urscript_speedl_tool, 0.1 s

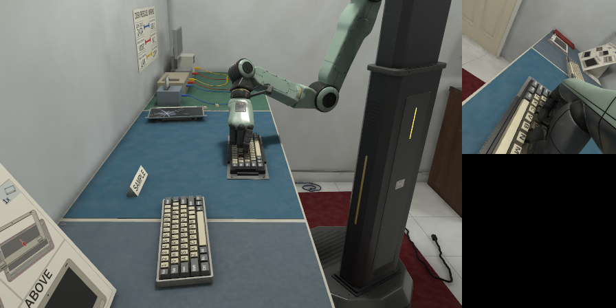R 47 475 1101, -1 100 0, -5 0 -100, 4, tips 22 39 129, 24 73 131, 8 52 88, -14 48 79. Base. Camera 505, 0 41 91, 100 0 0

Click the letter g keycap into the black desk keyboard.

speedl(in_tool([-0.010, -0.004, -0.009, 0.00, 0.00, 0.00]), a=5)
rq_move(255)
set_thumb([0.000, 0.000, 0.000])
set_index([0.000, 0.000, 0.000])
set_middle([0.000, 0.000, 0.000])
set_ring([0.000, 0.000, 0.000])
set_base([0.000, 0.000, 0.00])
